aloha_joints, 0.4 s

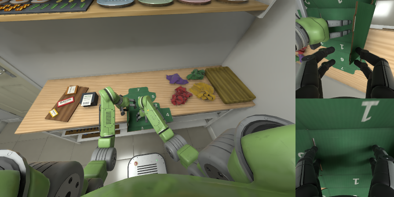R joints -24 -10 40 69 138 121 73, 439 -36 874, 1 0 -100, 0 100 0, 126, tips 19 -74 146, 18 75 146, -18 74 146, -18 -74 147. L joints -6 -12 40 93 150 133 57, 484 73 1009, 21 -35 -92, 0 94 -35, 50, tips 19 33 147, 18 -32 146, -18 -33 147, -18 33 147. Torso joints 823. Base. Camera 98 -9 1659, 56 -7 -82, -13 -99 0
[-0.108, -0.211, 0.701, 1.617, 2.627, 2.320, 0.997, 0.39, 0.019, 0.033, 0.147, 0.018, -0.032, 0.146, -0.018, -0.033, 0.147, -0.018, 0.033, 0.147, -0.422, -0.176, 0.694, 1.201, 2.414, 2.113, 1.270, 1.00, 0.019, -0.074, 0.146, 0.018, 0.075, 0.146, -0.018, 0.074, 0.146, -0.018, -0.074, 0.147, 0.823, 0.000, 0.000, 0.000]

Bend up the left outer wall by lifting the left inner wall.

[-0.112, -0.202, 0.697, 1.612, 2.634, 2.315, 1.006, 0.38, 0.019, 0.032, 0.147, 0.018, -0.033, 0.146, -0.018, -0.033, 0.147, -0.018, 0.033, 0.146, -0.419, -0.166, 0.665, 1.187, 2.437, 2.076, 1.289, 0.94, 0.018, -0.065, 0.149, 0.018, 0.066, 0.149, -0.018, 0.066, 0.149, -0.018, -0.065, 0.150, 0.822, 0.000, 0.000, 0.000]
